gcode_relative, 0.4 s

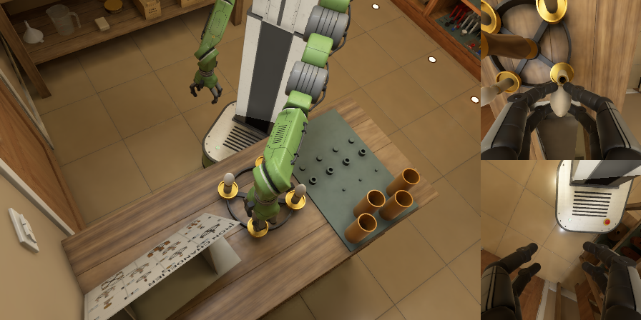R 172 -185 702, 0 0 -100, -8 100 0, 70, tips 18 -43 147, 18 43 147, -18 43 147, -18 -43 147. L 676 280 1005, 0 0 -100, 58 82 0, 7, tips 19 10 146, 18 -12 146, -18 -15 146, -18 14 147. Base. Camera 1071 334 2029, -45 -16 -88, -46 88 8

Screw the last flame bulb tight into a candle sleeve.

T1 G91 G1 X0.0 Y0.0 Z0.0 A0.0 B0.0 C0.0 S70.1
T2 G91 G1 X0.7 Y1.7 Z-1.2 A0.0 B0.0 C0.0 S0.0
